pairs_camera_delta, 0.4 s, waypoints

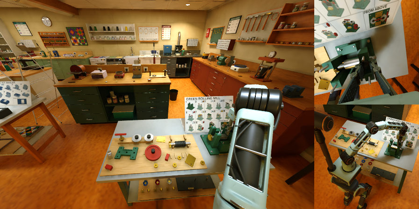R 503 188 725, 0 85 53, 100 -4 6, 20. Base. Camera 678, 0 -84 -54

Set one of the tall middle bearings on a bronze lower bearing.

grip=+15 | base forward=+0 left=+0 turn_left=+0.0
